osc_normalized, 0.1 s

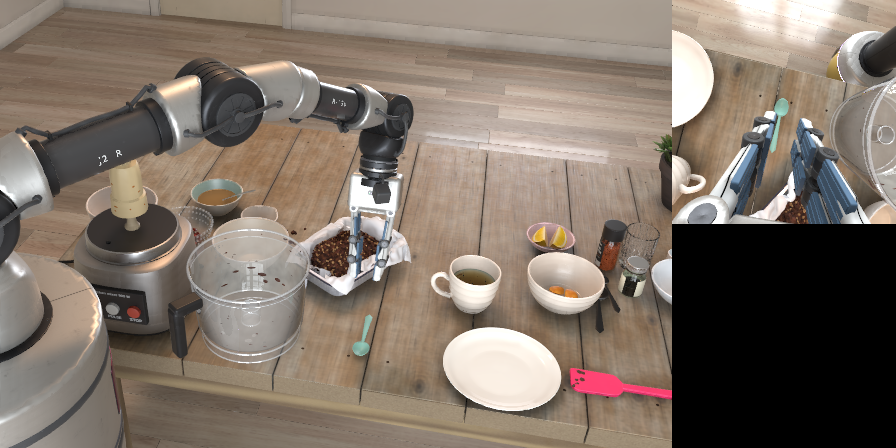R 627 -5 917, -25 -25 -94, -70 71 0, 27. Camera -37 -861 1731, 47 68 -56, 83 -55 3

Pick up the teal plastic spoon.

[0.002, -0.002, -0.070, 0.000, 0.000, 0.000, 0.56]
